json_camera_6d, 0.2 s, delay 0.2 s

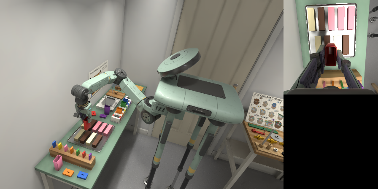R -360 163 1073, -8 72 69, 94 28 -18, 25. Base. Camera 947, 14 -84 -53
{"arm": {"position": [-0.360, 0.163, 1.073], "rotation": [0.327, -0.633, 0.702, 0.941, 0.282, -0.185], "gripper": 0.025}, "base": [0.000, 0.000, 0.000]}

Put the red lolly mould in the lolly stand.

{"arm": {"position": [-0.322, 0.146, 1.124], "rotation": [0.594, -0.530, 0.605, 0.804, 0.408, -0.433], "gripper": 0.021}, "base": [0.000, 0.000, 0.000]}
